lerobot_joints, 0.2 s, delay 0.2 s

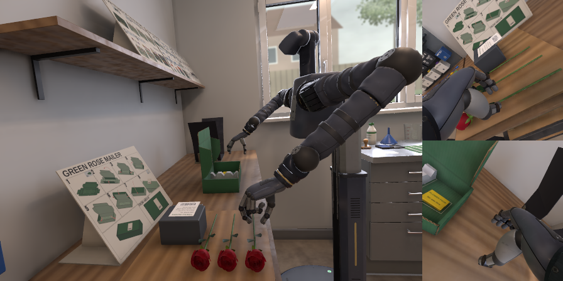R joints 19 97 -51 131 27 -37 73, 411 -378 103, 8 0 -100, 100 -1 8, 80, tips 15 -1 124, 21 94 125, 4 94 125, -12 94 122, -28 95 107. L joints 64 113 -108 115 3 -3 80, 329 522 70, 17 0 -99, -99 0 -17, 23, tips 15 -28 124, 23 -66 125, 6 -66 125, -10 -40 66, -21 -39 59. Torso joints 772. Base. Camera 340 1214 393, 15 -98 -13, -99 -14 -8
{"right_j1.pos": 18.6, "right_j2.pos": 97.1, "right_j3.pos": -50.5, "right_j4.pos": 130.8, "right_j5.pos": 27.1, "right_j6.pos": -37.4, "right_j7.pos": 72.8, "right_grip.pos": 83, "right_thumb_x.pos": 14.9, "right_thumb_y.pos": -0.8, "right_thumb_z.pos": 124.4, "right_index_x.pos": 20.8, "right_index_y.pos": 93.8, "right_index_z.pos": 125.5, "right_middle_x.pos": 3.8, "right_middle_y.pos": 94.3, "right_middle_z.pos": 125.4, "right_ring_x.pos": -12.4, "right_ring_y.pos": 94.3, "right_ring_z.pos": 122.0, "right_little_x.pos": -28.1, "right_little_y.pos": 95.1, "right_little_z.pos": 107.0, "left_j1.pos": 63.9, "left_j2.pos": 113.0, "left_j3.pos": -108.4, "left_j4.pos": 115.3, "left_j5.pos": 3.0, "left_j6.pos": -3.1, "left_j7.pos": 80.1, "left_grip.pos": 24, "left_thumb_x.pos": 15.1, "left_thumb_y.pos": -27.8, "left_thumb_z.pos": 124.0, "left_index_x.pos": 23.4, "left_index_y.pos": -65.7, "left_index_z.pos": 125.0, "left_middle_x.pos": 6.4, "left_middle_y.pos": -66.4, "left_middle_z.pos": 125.4, "left_ring_x.pos": -9.7, "left_ring_y.pos": -40.1, "left_ring_z.pos": 66.3, "left_little_x.pos": -21.4, "left_little_y.pos": -39.4, "left_little_z.pos": 59.5, "t1.pos": 772.2, "forward.pos": 0.0, "left.pos": 0.0, "turn_left.pos": 0.0}

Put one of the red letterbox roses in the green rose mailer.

{"right_j1.pos": 18.6, "right_j2.pos": 97.1, "right_j3.pos": -50.6, "right_j4.pos": 130.8, "right_j5.pos": 27.1, "right_j6.pos": -37.3, "right_j7.pos": 72.9, "right_grip.pos": 83, "right_thumb_x.pos": 15.0, "right_thumb_y.pos": -0.3, "right_thumb_z.pos": 124.4, "right_index_x.pos": 20.8, "right_index_y.pos": 94.0, "right_index_z.pos": 125.4, "right_middle_x.pos": 3.8, "right_middle_y.pos": 94.5, "right_middle_z.pos": 125.4, "right_ring_x.pos": -12.4, "right_ring_y.pos": 94.5, "right_ring_z.pos": 121.9, "right_little_x.pos": -28.2, "right_little_y.pos": 95.3, "right_little_z.pos": 107.0, "left_j1.pos": 77.9, "left_j2.pos": 110.0, "left_j3.pos": -122.7, "left_j4.pos": 111.5, "left_j5.pos": -0.5, "left_j6.pos": -4.4, "left_j7.pos": 79.7, "left_grip.pos": 24, "left_thumb_x.pos": 15.1, "left_thumb_y.pos": -27.2, "left_thumb_z.pos": 124.1, "left_index_x.pos": 23.9, "left_index_y.pos": -66.0, "left_index_z.pos": 125.1, "left_middle_x.pos": 6.4, "left_middle_y.pos": -66.3, "left_middle_z.pos": 125.5, "left_ring_x.pos": -9.8, "left_ring_y.pos": -40.0, "left_ring_z.pos": 66.6, "left_little_x.pos": -21.8, "left_little_y.pos": -39.3, "left_little_z.pos": 59.6, "t1.pos": 772.3, "forward.pos": 0.0, "left.pos": 0.0, "turn_left.pos": 0.0}
